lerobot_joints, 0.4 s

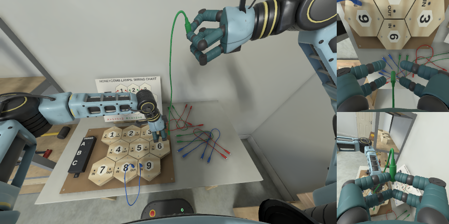R joints 82 61 -44 116 121 -56 59, 436 -75 580, 29 91 -30, 93 -20 30, 5, tips 19 -10 108, 19 11 108, -19 4 107, -19 -6 107. L joints 92 26 -103 103 -87 66 75, 426 -4 186, -1 -23 -97, 100 -1 -1, 24, tips 19 20 109, 19 -20 109, -19 -20 109, -19 20 109. Torso joints 772. Base. Head -5 48. Camera 132 -8 670, 67 -6 -74, -9 -100 0
{"right_j1.pos": 82.3, "right_j2.pos": 60.8, "right_j3.pos": -43.8, "right_j4.pos": 116.4, "right_j5.pos": 120.6, "right_j6.pos": -55.6, "right_j7.pos": 59.5, "right_grip.pos": 4, "right_thumb_x.pos": 18.6, "right_thumb_y.pos": -10.2, "right_thumb_z.pos": 108.4, "right_index_x.pos": 18.6, "right_index_y.pos": 10.8, "right_index_z.pos": 107.8, "right_middle_x.pos": -18.6, "right_middle_y.pos": 4.4, "right_middle_z.pos": 107.3, "right_ring_x.pos": -18.6, "right_ring_y.pos": -5.9, "right_ring_z.pos": 107.4, "left_j1.pos": 92.3, "left_j2.pos": 25.7, "left_j3.pos": -102.6, "left_j4.pos": 102.6, "left_j5.pos": -86.9, "left_j6.pos": 65.6, "left_j7.pos": 75.3, "left_grip.pos": 21, "left_thumb_x.pos": 18.6, "left_thumb_y.pos": 19.9, "left_thumb_z.pos": 109.2, "left_index_x.pos": 18.6, "left_index_y.pos": -19.8, "left_index_z.pos": 109.0, "left_middle_x.pos": -18.6, "left_middle_y.pos": -20.0, "left_middle_z.pos": 109.2, "left_ring_x.pos": -18.6, "left_ring_y.pos": 20.0, "left_ring_z.pos": 109.0, "t1.pos": 771.8, "forward.pos": 0.0, "left.pos": 0.0, "turn_left.pos": 0.0, "pan.pos": -5.0, "tilt.pos": 48.0}

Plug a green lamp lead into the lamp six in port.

{"right_j1.pos": 82.3, "right_j2.pos": 60.8, "right_j3.pos": -43.8, "right_j4.pos": 116.4, "right_j5.pos": 120.6, "right_j6.pos": -55.6, "right_j7.pos": 59.5, "right_grip.pos": 0, "right_thumb_x.pos": 18.6, "right_thumb_y.pos": -3.2, "right_thumb_z.pos": 104.4, "right_index_x.pos": 18.6, "right_index_y.pos": -0.7, "right_index_z.pos": 99.5, "right_middle_x.pos": -18.6, "right_middle_y.pos": -6.2, "right_middle_z.pos": 98.8, "right_ring_x.pos": -18.6, "right_ring_y.pos": 4.7, "right_ring_z.pos": 98.7, "left_j1.pos": 91.8, "left_j2.pos": 22.5, "left_j3.pos": -101.8, "left_j4.pos": 99.9, "left_j5.pos": -86.3, "left_j6.pos": 65.8, "left_j7.pos": 75.9, "left_grip.pos": 7, "left_thumb_x.pos": 18.6, "left_thumb_y.pos": 11.3, "left_thumb_z.pos": 109.3, "left_index_x.pos": 18.6, "left_index_y.pos": -11.7, "left_index_z.pos": 109.0, "left_middle_x.pos": -18.6, "left_middle_y.pos": -11.9, "left_middle_z.pos": 109.2, "left_ring_x.pos": -18.6, "left_ring_y.pos": 11.9, "left_ring_z.pos": 109.0, "t1.pos": 771.8, "forward.pos": 0.0, "left.pos": 0.0, "turn_left.pos": 0.0, "pan.pos": -5.0, "tilt.pos": 47.9}
